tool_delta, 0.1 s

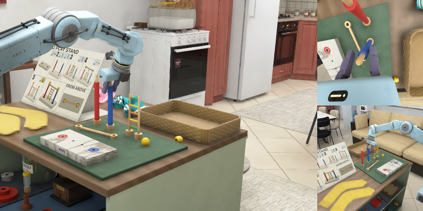R -157 379 1570, -31 91 29, 68 0 73, 36. Camera 1311, 1 27 96, 100 -3 0

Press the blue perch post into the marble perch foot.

R500498507500500500500
